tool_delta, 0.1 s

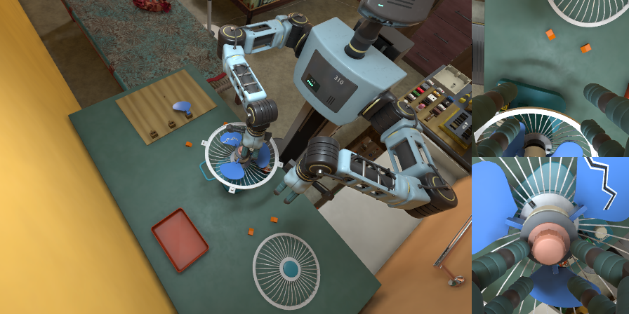R 129 721 383, 0 100 0, 14 0 99, 33, tips 19 -25 131, 19 25 131, -19 23 131, -19 -24 131. L 234 642 216, 0 100 0, -69 0 -72, 55, tips 19 35 131, 19 -36 131, -19 -36 131, -19 36 131. Base. Camera 971, 10 89 43, 99 -11 0

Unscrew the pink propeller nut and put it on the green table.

R503489502500500571499t500500500i500500500m500500500r500499500 L500500500500500500501t500500500i500500500m500500500r500500500 B500500500
